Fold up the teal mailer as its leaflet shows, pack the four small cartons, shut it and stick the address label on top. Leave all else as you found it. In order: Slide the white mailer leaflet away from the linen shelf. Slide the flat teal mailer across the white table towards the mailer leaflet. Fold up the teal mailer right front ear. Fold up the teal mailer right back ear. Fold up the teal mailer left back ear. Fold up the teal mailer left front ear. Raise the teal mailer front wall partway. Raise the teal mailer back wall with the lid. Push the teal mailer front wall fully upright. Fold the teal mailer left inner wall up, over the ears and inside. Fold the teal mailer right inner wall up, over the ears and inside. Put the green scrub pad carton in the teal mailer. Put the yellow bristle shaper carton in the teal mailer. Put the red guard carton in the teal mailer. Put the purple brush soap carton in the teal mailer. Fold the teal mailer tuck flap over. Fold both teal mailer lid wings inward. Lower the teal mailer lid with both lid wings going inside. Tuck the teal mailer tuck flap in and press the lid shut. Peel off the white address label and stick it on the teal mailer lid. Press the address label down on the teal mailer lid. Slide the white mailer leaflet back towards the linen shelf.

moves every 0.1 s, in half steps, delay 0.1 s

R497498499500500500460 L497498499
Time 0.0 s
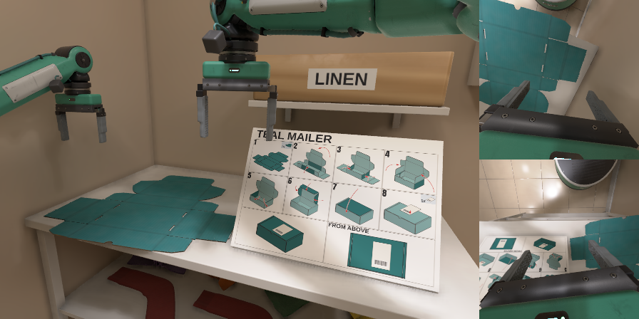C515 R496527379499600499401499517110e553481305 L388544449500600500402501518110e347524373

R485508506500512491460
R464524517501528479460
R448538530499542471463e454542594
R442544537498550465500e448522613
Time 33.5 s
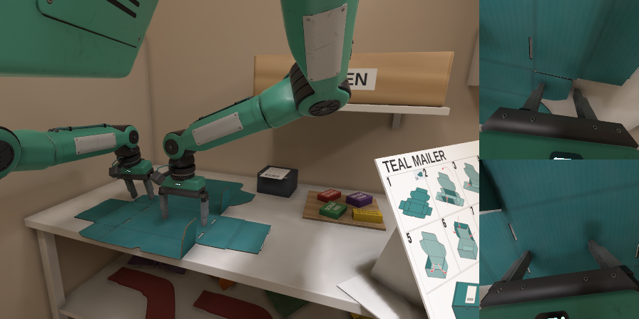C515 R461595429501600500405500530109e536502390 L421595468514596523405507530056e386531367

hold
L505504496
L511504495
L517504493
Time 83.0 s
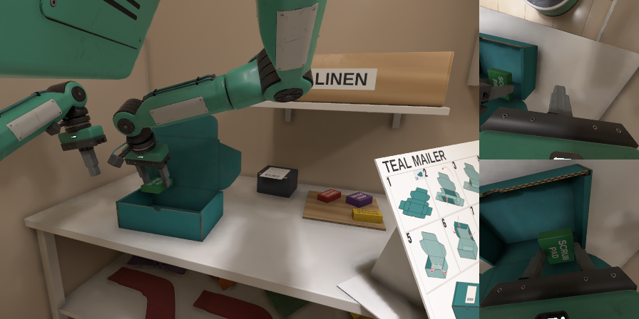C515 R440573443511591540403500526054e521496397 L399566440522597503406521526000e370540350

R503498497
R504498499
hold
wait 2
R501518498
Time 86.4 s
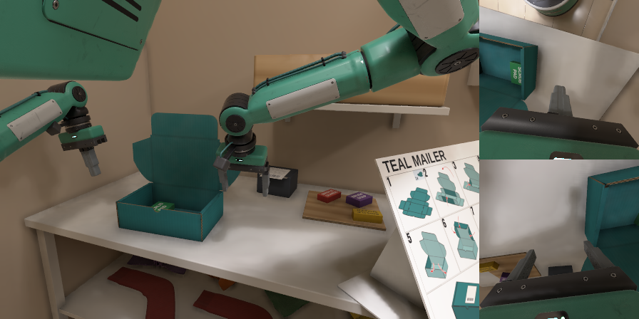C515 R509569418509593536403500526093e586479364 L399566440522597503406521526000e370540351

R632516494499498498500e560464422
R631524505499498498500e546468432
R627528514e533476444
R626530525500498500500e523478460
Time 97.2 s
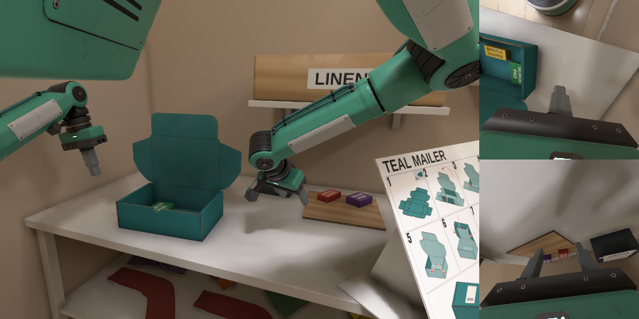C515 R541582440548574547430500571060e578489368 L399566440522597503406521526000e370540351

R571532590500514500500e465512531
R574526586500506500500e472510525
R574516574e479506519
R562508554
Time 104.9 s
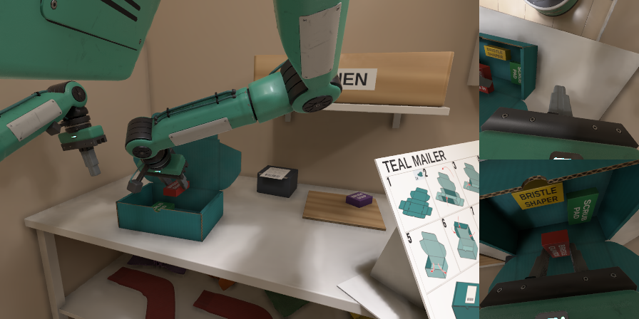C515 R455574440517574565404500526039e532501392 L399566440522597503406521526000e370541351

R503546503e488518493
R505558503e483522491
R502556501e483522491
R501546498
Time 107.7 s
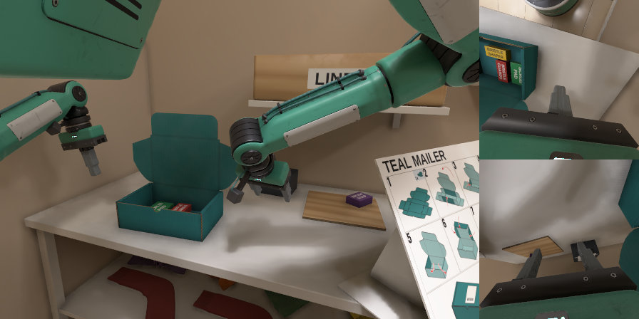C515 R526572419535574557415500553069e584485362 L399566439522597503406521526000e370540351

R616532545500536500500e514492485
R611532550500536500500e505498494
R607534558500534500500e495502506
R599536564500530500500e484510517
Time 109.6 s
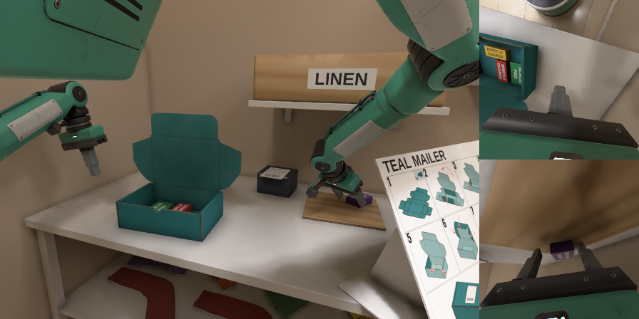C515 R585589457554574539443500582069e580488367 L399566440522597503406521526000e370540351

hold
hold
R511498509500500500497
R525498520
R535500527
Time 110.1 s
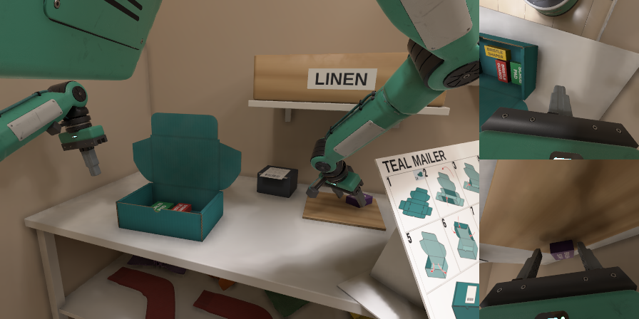C515 R587589458554575538443500582066e579488368 L399566440522597503406521526000e370540351

R537500526
R530502522
R521504515499498498497
R512502505
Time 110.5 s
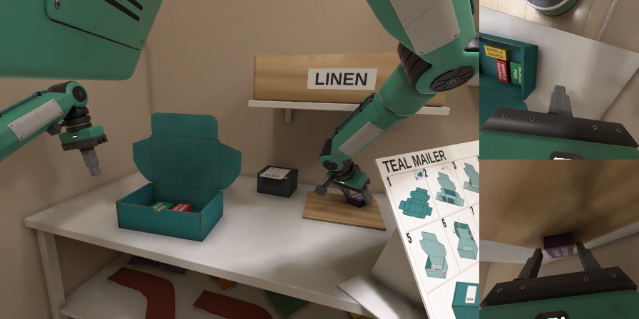C515 R594590464554575538443500582063e576490370 L399566440522597503406521526000e370540351

R504498499502500499497
hold
R498496499500500500497
R498498499
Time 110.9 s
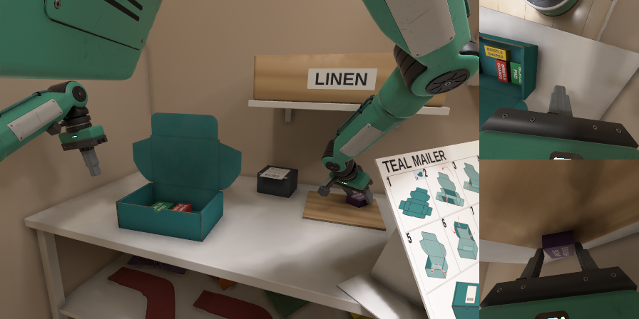C515 R595590464555574539442500582057e576490370 L399566440522597503406521526000e370540351

R498498499500500500497
hold
R497496497500500500497
hold
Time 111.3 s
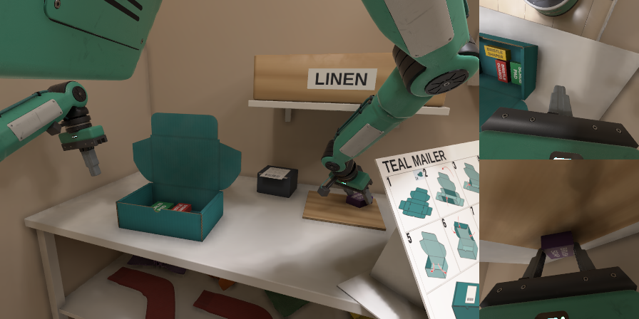C515 R595590465554574539442500582051e576490370 L399566440522597503406521526000e370540351

R499496498500500500497
hold
R495494497
R481484487e506488500
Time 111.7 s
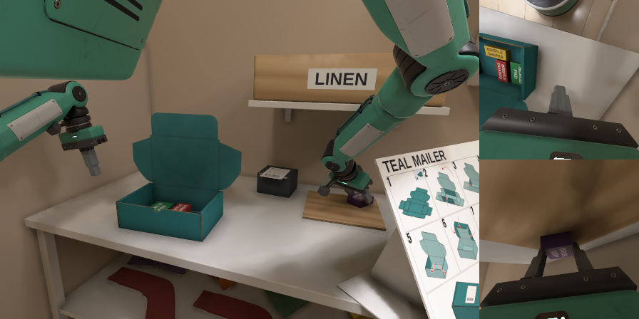C515 R595590464554575539442500582050e576490370 L399566440522597503406521526000e370540351

R463474474e517480495
R434476455e521482487
R410484437e520492482
R394488425e514498483
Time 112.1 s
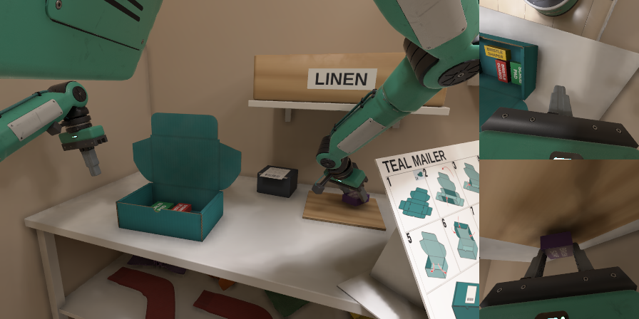C515 R585587458554575539442500582050e581486367 L399566440522597503406521526000e370541351

R391488422500498500500e511500486
R392480418500488500500e516496483
R395470414500476500500e524490474
R396460418499464498500e525482474
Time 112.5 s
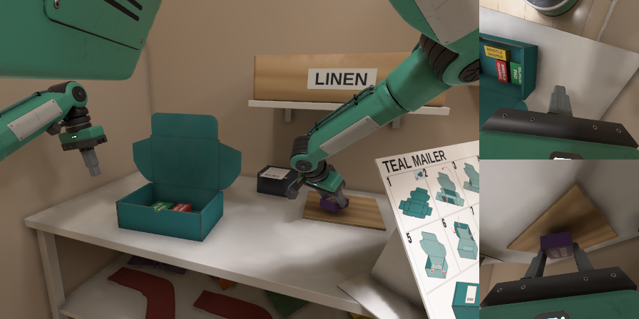C515 R563584441552575542437500578050e585485362 L399566440522597503406521526000e370541351

R392456424500456500500e520484477
R386454434502456499500e511490488
R380458442500458500500e501496502
R374462454500462500500e487506519
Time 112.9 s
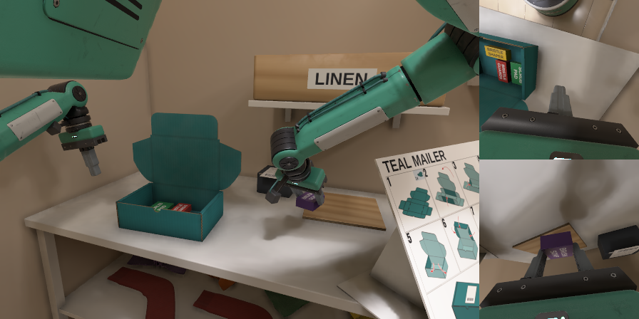C515 R540575425537574556417500556050e588482359 L399566439522597503406521526000e370540351

R370466464500466500500e474516531
R368474479500472500500e452526550
R366482498500482500500e432536566
R365490522500490500500e411542579
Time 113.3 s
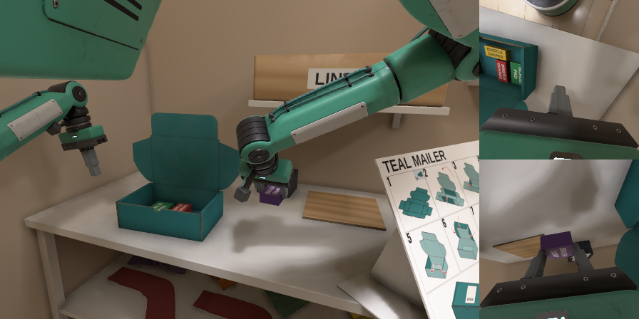C515 R513569419523574563406500535050e579487368 L399566440522597503406521526000e370540351

R367496536e396542579
R370498545e391536574
R376500546e388534565
R392500543e400528551
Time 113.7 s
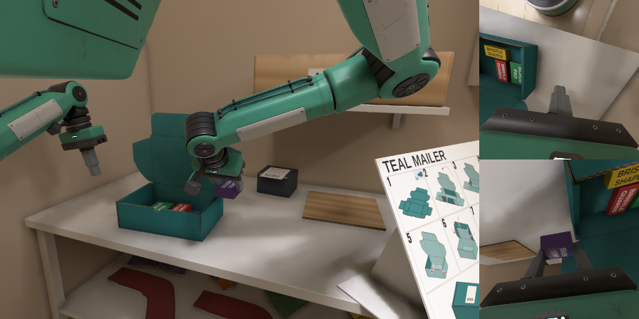C515 R486568428522574563406500533050e557495384 L399566440522597503406521526000e370541351

R413504537e415520536
R445516527
R469526515
R489520505
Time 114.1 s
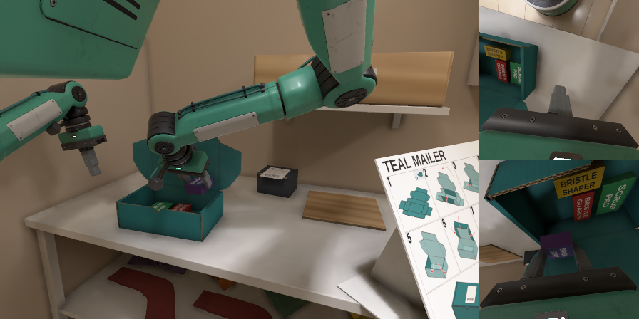C515 R469571435522574563406500533050e544499388 L399566440522597503406521526000e370540350

R498506499
hold
hold
hold
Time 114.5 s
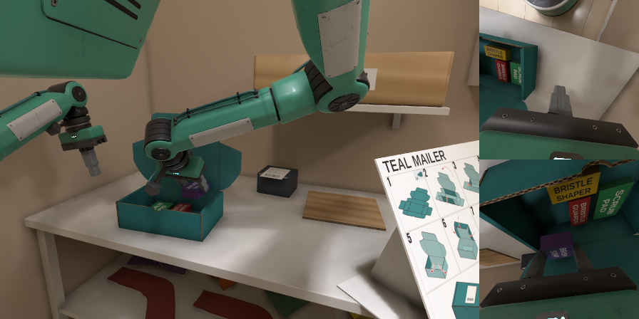C515 R468573435522574563406500533050e543500388 L399566440522597503406521526000e370540350

hold
R502498499
R504498499
hold
hold
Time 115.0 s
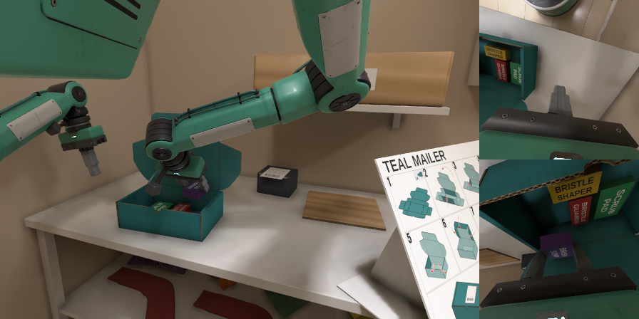C515 R469573436522574563406500533050e544500388 L399566440522597503406521526000e370540351

hold
R499528498
R499556498e481526493
R499568496e479528492
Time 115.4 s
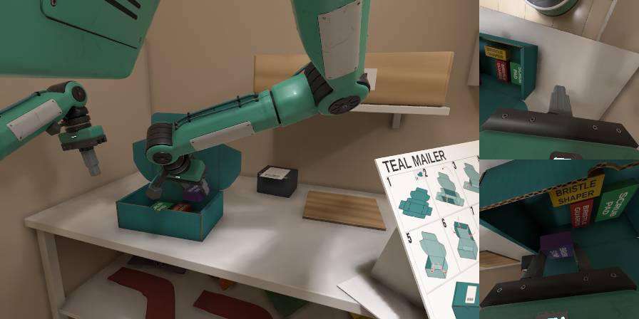C515 R469579436522574563406500533050e542502387 L399566440522597503406521526000e370540351

R499562498e479528492
R501554498500500500500e481526491
R501544498500500500507e483520493
R499524498500500500500
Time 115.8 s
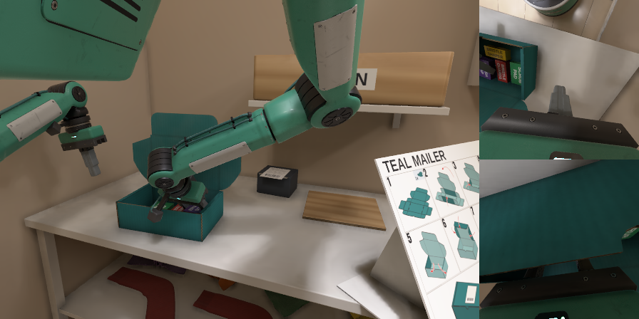C515 R469591436522574563406500533053e539508385 L399566440522597503406521526000e370541351

hold
hold
R501494498
R501472498
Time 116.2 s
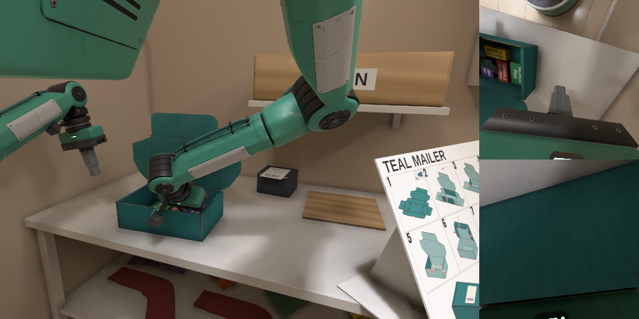C515 R469592436522574563406500533057e538508385 L399566440522597503406521526000e370540351

R499448498498500501500
R496436493483498505500
R494438487464496511503e530452518
R491446484451496517500e530448518
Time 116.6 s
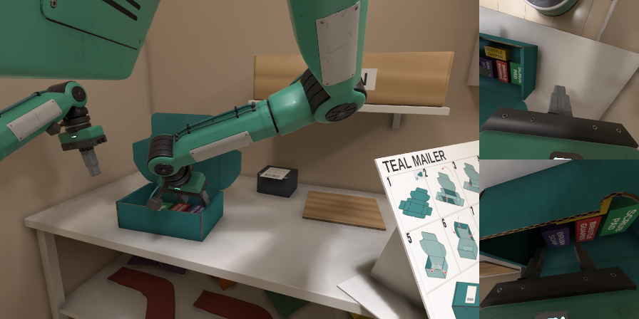C515 R468581434518583553405501532060e543501387 L399566440522597503406521526000e370540351

R489458483447494518500e523458514
R485460479443494519500e514466512
R484454482445494519500 L505498496
R482432489462496513500 L528500488499500504500
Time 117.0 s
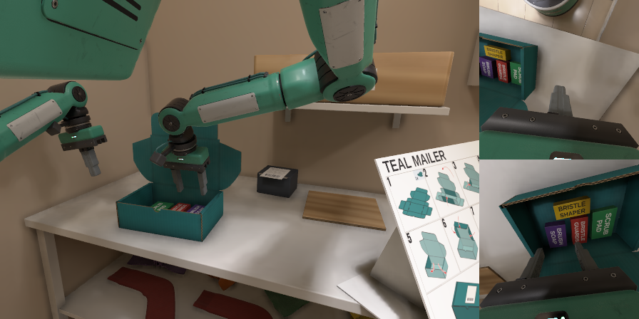C515 R466572431505598517404500528060e548493390 L400566440522597503406521526000e370541351

R482410495481498506500 L558506476498500509500
R484390501498498501500e498454521 L585516468499502511500
R484378509511500497500e495442526 L595526468498502509500
R481374514517500495500e492436528 L588534472500500506500
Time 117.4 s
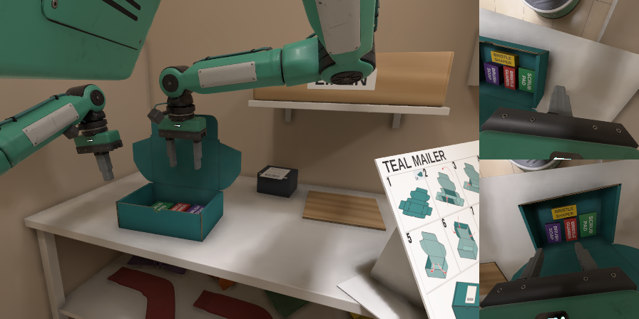C515 R462550431503599513404500527060e548484394 L415569434516599501405515526000e378542349

R479374521519500494500 L570540477
R480388531519500494500 L538540487500500500500
R483404541517500495500 L511536495
R489426555511500497500 L499520498
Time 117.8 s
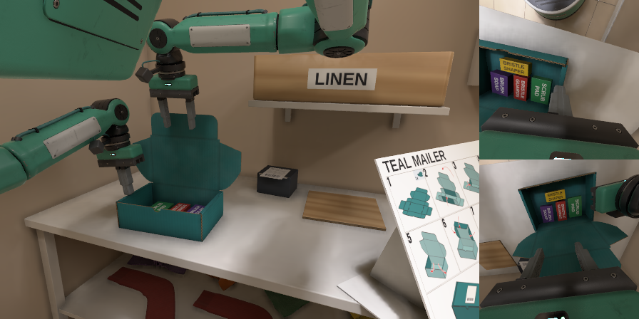C515 R458526438507596526404500526060e545472399 L425577431515599502404514526000e383543346

R499450567508500498500 L498516499
R507480565e488482508
R511502551e495492504
R508508527502500499500
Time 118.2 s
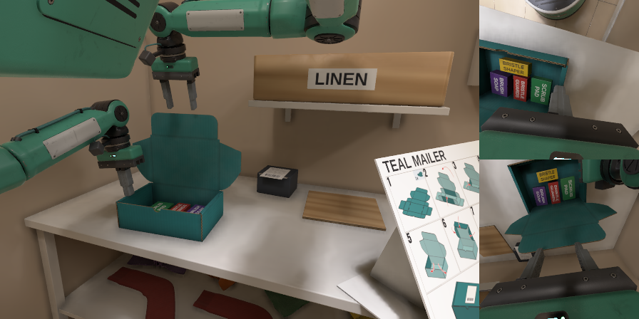C515 R459520450508595529404500526060e542468401 L425577431515599501404514526000e383543346

R503504510
hold
hold
hold
hold
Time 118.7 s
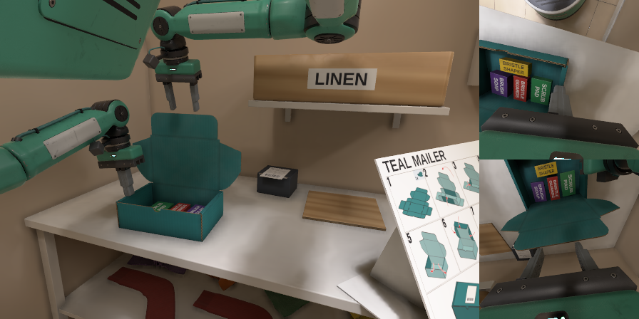C515 R459521452508595530404500526060e542468401 L425577431515599501404514526000e383543346

R498500501
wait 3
R498506499 L498514499
R497512497
R497516497
R496514495 L499512498
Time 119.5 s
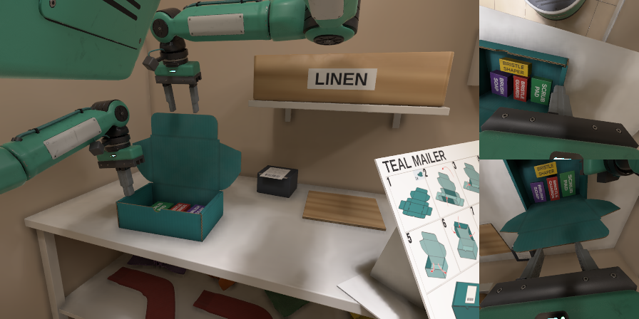C515 R459523451508595530404500526060e542469401 L425577431515599501404514526000e383543346

R493510485
R490512474
R488516468
R488520468
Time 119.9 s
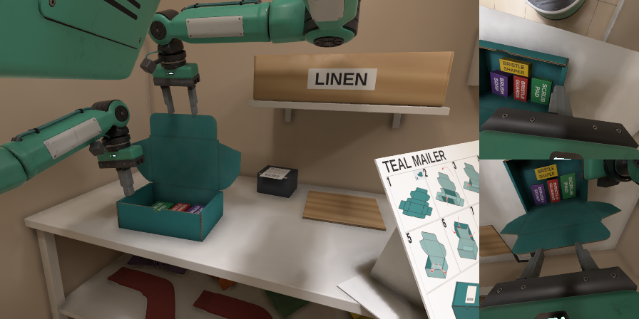C515 R458523448509595531404500527060e542470401 L425577431515599501404514526000e383543346

R489526470
R489532470
R488540468500500500500e499520496
R487546464504500499500e497520497
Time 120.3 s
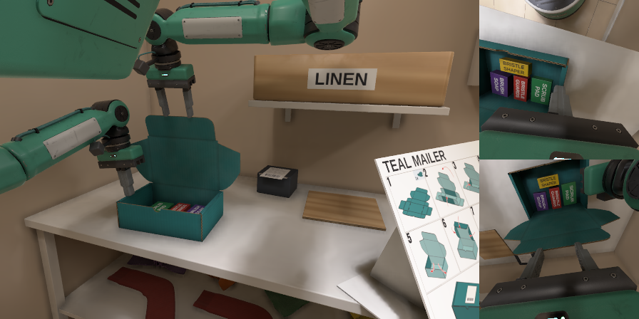C515 R456525441509595531404500527060e541472400 L425577431515599502404514526000e383543346

R487550462510500499500e494526495
R485552458516500497500e493528496
R486560460519500494500
R489566470521498494500
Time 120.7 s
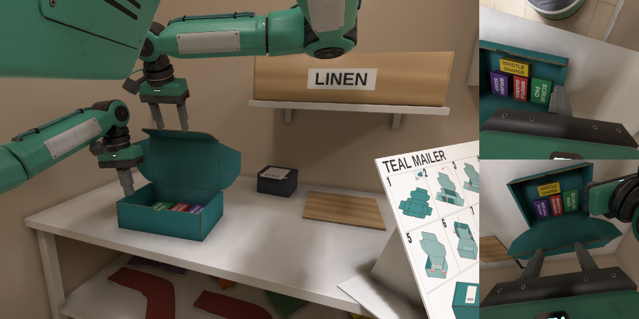C515 R454535433511591539404500527060e539478400 L425577431515599501404514526000e383543346

R495570491521498494500
R502568512521500494500
R506558527519500494500
R509538531514500498460e495512497
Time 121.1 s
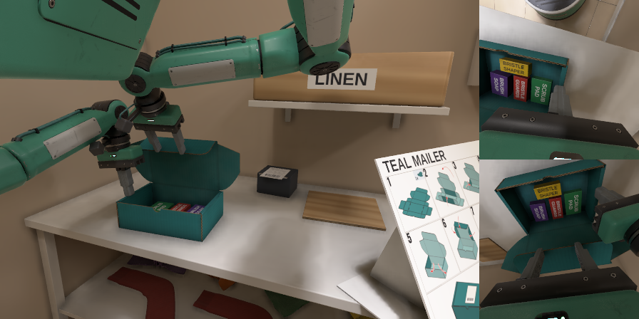C515 R454549432515584553404500527059e536485398 L425577431515599501404514526000e383543346

R509500508509500503460e510494499
R511462480505500509460 L496508499
R523442464503500511464 L490488501
R540442459502500514500 L481464508504500499500
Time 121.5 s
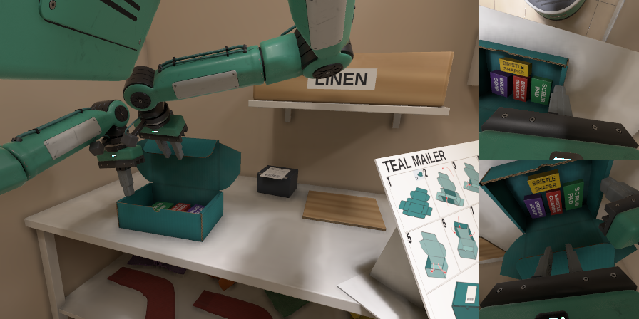C515 R456547432512581558404495527008e542483397 L425577431515599501405514526000e383544346

R562450456500498515500e590474465 L466444527511498488500
R580460455498498515500e607470451 L451438544521496479500
R589470457498500515500e613474437 L446442562527492471500
R591480462496500514500e611478425 L453448573528490469500
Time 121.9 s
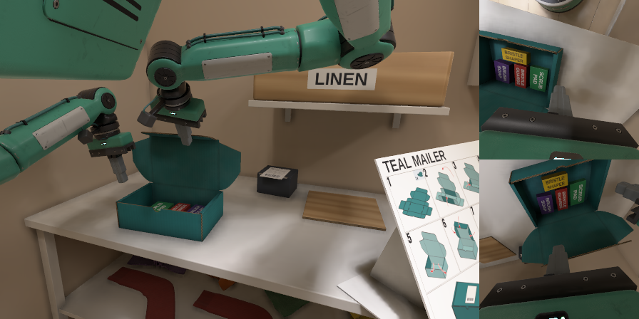C515 R470538424502582558405485526000e564478387 L417566439525596511406521526000e378543347

R589496477494500516500e606476416 L466442583522484468500
R584516494494502521500e596482411 L484440586513480473500
R581536513494504523500e581488413 L503450587512480478500
R578548531494504523500e563492423 L516470581516482483500
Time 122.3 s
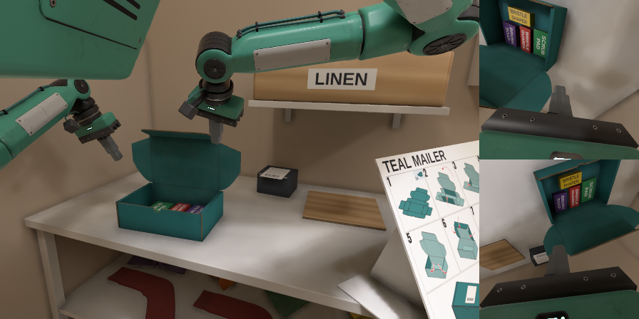C515 R488538421492584554408473528000e584474369 L411554457542587528409538519000e379539355

R571554543494504521500e543494441 L527488561519486488500
R562550553495504518500 L529500541521488494500
R546540562498504513500 L520504519516494497500
R531528568505506509500
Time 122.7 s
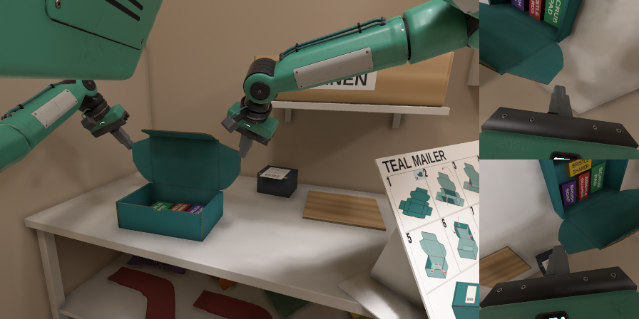C515 R503550431481584551414461532000e591473360 L417552469545578543411543515000e384538357

R508514562513508500500
R492504550519508494500
R488498529515506495500
Re491504511
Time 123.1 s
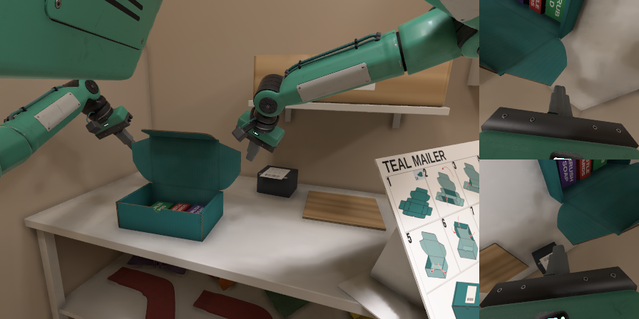C515 R505553444483579560415458532000e587478362 L417552469545578544411542516000e384538356

hold
hold
hold
hold
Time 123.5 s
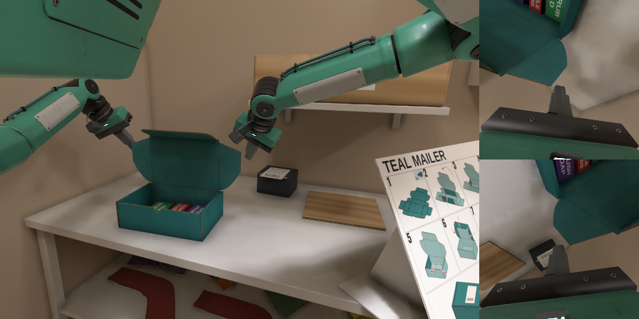C515 R505553444484578561415457532000e587477363 L417552469545578544411542516000e384538356

R497498497
L497496497
hold
R497498497 L497498497
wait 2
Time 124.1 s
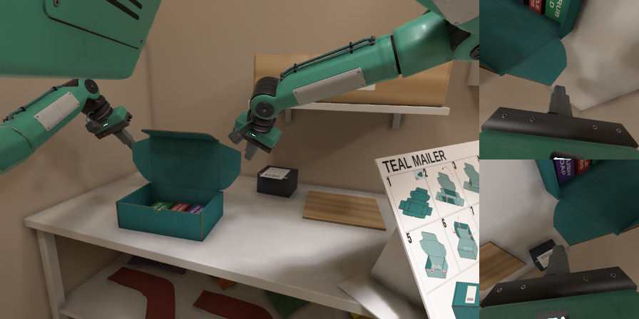C515 R504553444484578561415457532000e587477363 L417552469545578544411542516000e384538356

R483496486496498501500 L502498479496500501500
R467496472492496502500 L506496458490502503500
R461496460485492505500 L507496446485506505500
R462498455477490507500 L506498442476510505500
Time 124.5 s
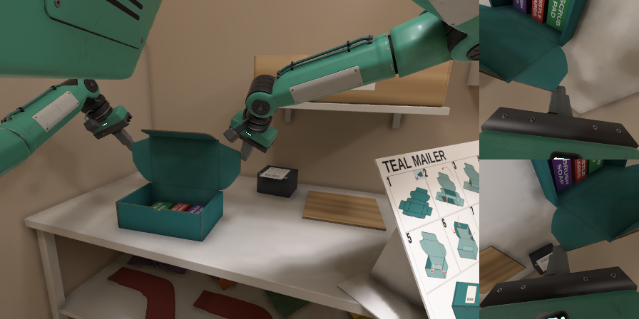C515 R500553439482581555415458533000e587477364 L417552462543581539410541515000e383539354

R446496458475488507500 L523500439473512506500
R434496468477488507500e474492539 L539500440476510505500
R430500481483492505500e464500546 L549500448482508503500
R427498495489496505500e458508548 L556500456488506502500
